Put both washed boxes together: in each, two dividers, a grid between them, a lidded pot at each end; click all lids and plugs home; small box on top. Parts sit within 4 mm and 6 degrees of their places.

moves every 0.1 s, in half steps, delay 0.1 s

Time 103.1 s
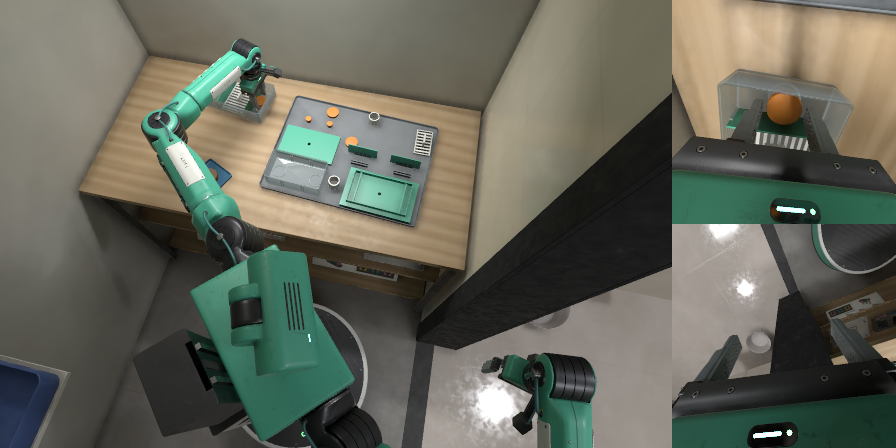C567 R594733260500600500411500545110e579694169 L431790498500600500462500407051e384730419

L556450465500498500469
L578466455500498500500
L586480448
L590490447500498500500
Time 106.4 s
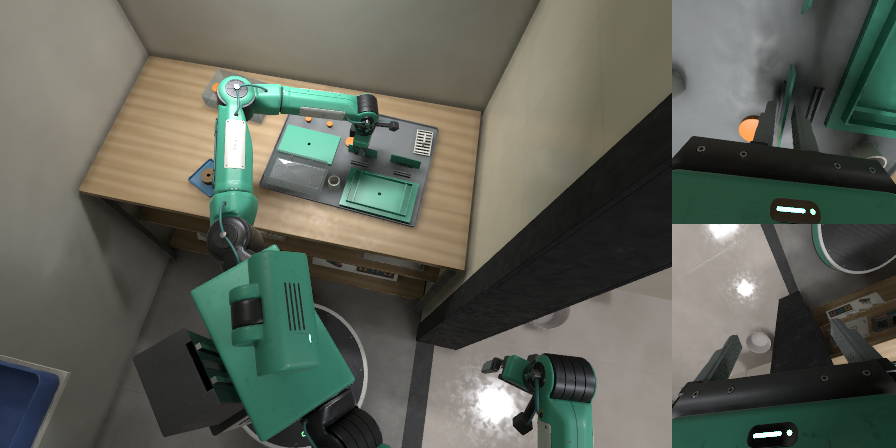C567 R594733260500600500411500545110e579694169 L523798446500600500471500404020e434719437

hold
hold
L500500500502500499480
hold
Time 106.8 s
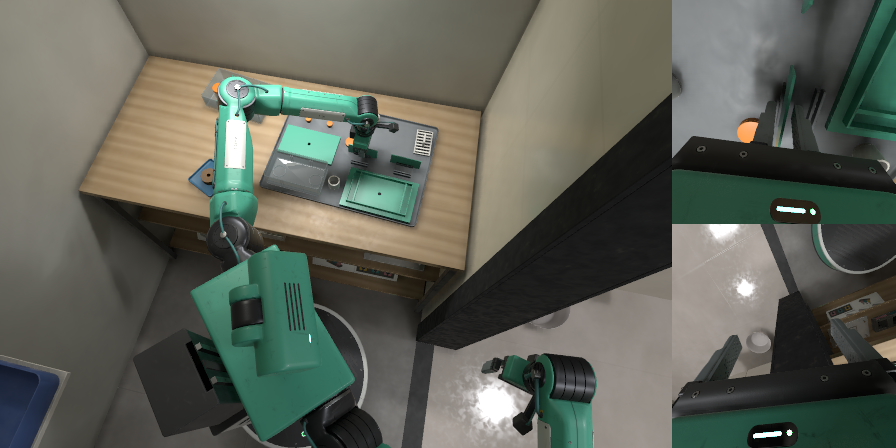C567 R594733260500600500411500545110e579694169 L523799446500600500471500404020e434719437

L497500499500500500500
L497500499
L497498499
L499490498
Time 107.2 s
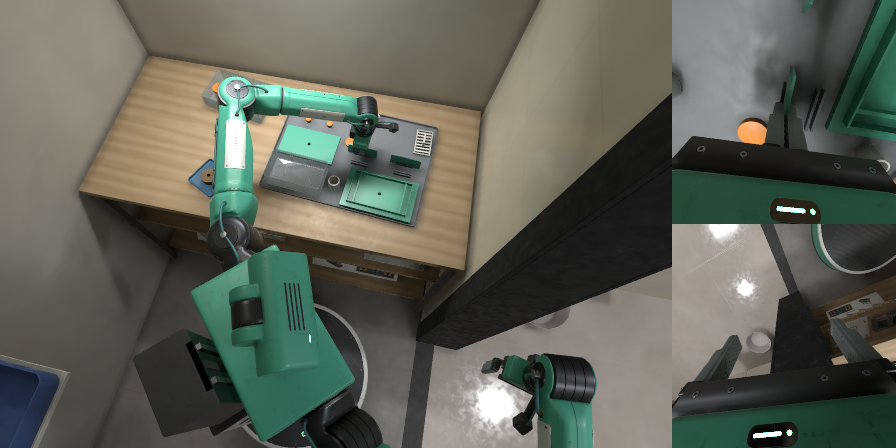C567 R594733260500600500411500545110e579694169 L523799446500600500471500404002e434719437

L499480498
L499474498
L497474499
L498484501
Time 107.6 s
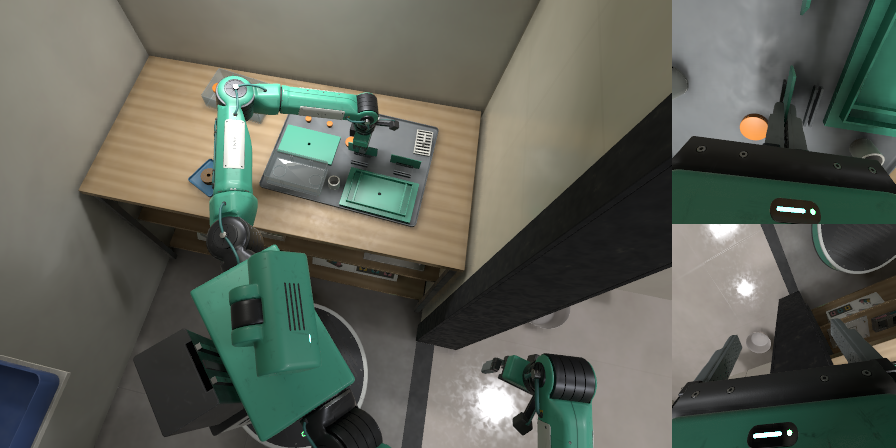C567 R594733260500600500411500545110e579694169 L523795446500600500471500404002e433718436

hold
L499500498
hold
L496498497500498500500
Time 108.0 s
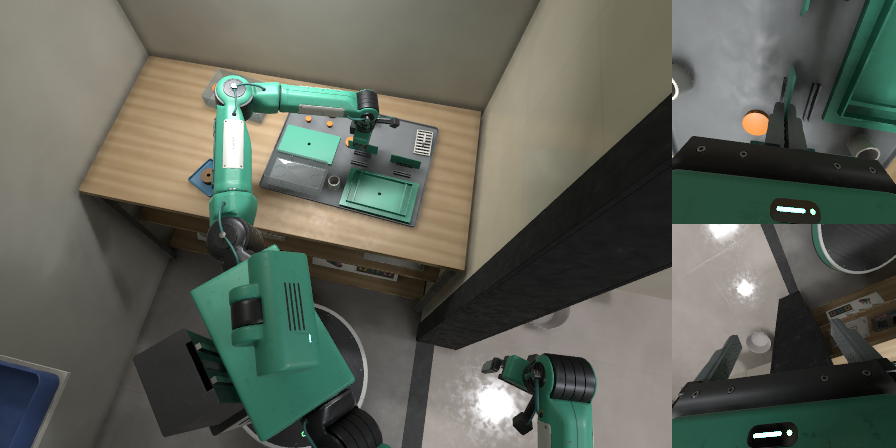C567 R594733260500600500411500545110e579694169 L523793446500600500471500404002e433718436

L479484493498486501500
L458466487497472504500e462488494
L437452482496458504500
L424448477491448504500
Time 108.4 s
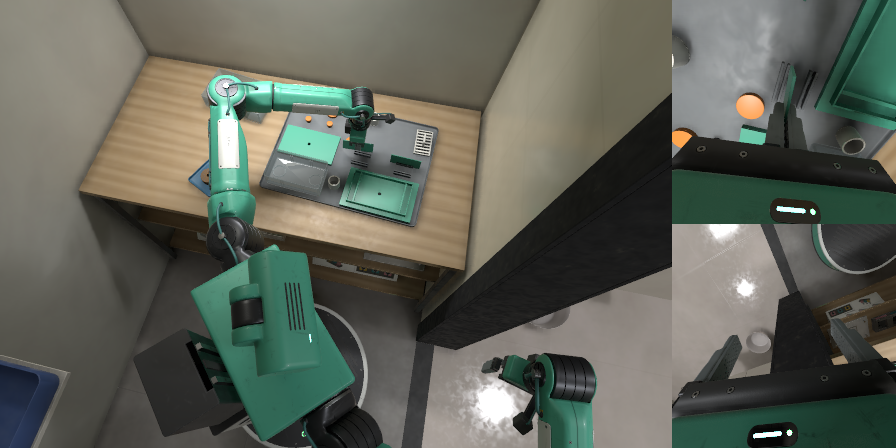C567 R594733260500600500411500545110e579694169 L515787444498600498490498401002e425716435

L416458475489442505500
L414470476489440505500
L413484474490440503500
L412494472489440501500
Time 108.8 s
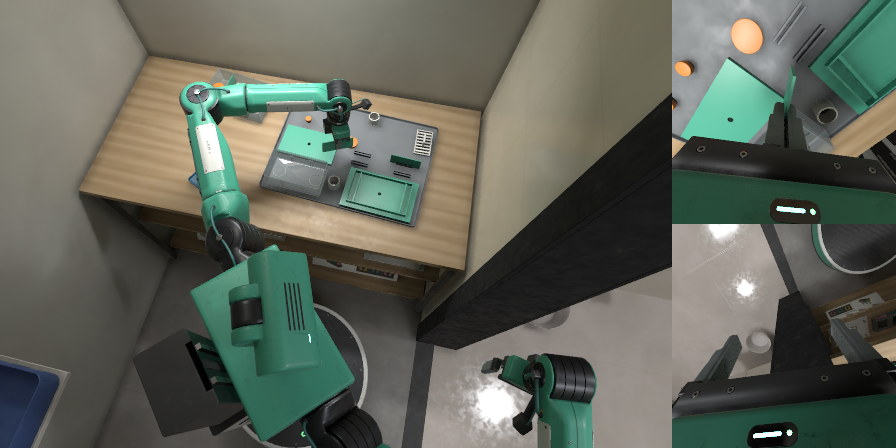C567 R594733260500600500411500545110e579694169 L497779439499600490534491406002e406721431

L411500473489440501500
L412500475489438501500
L413500474490438498500
L413504474489440496500e406552433
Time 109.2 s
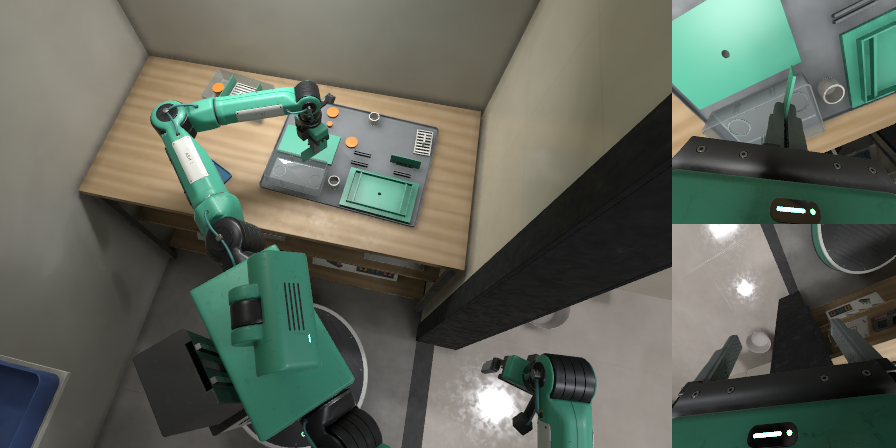C567 R594733260500600500411500545110e579694169 L478779433505599484572485432002e385729420

L413506474489440496500e408560423
L418508474491444495500e420556419
L431512478494454496500e434542426
L447516484495464498500e453532441
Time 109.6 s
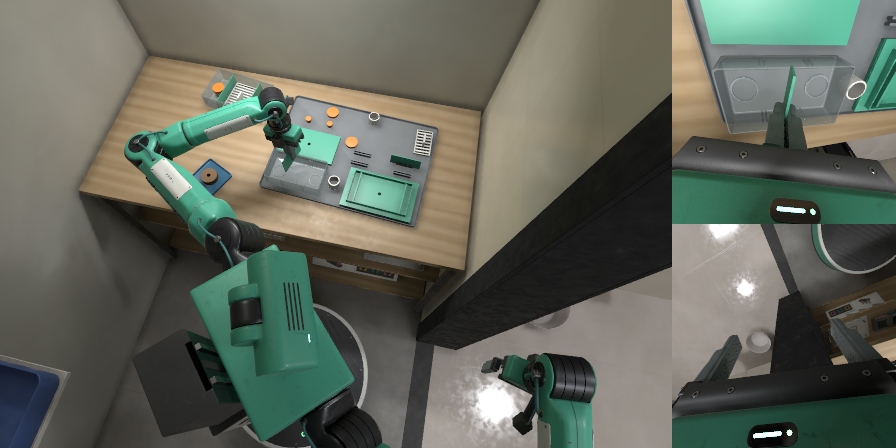C567 R594733260500600500411500545110e579694169 L461781428516597482592479467002e368741404

L471510492497480499500
hold
hold
hold
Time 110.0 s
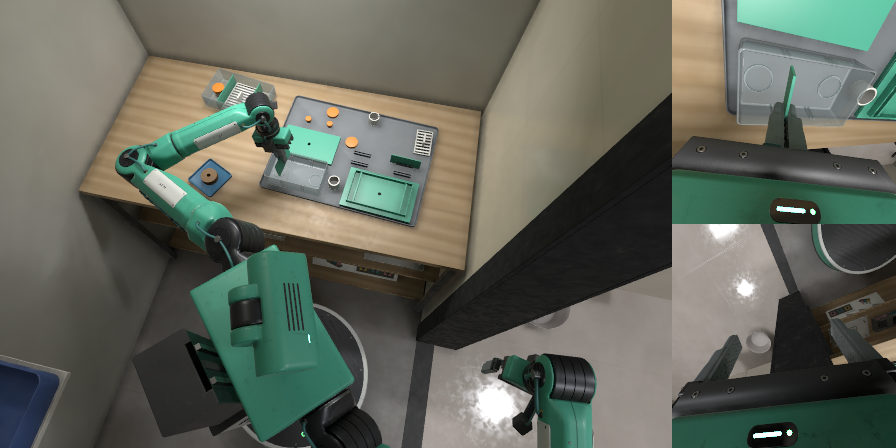C567 R594733260500600500411500545110e579694169 L458782427518597482595478476002e365743399

hold
L502504499
L503510501
L504512503
L501512502
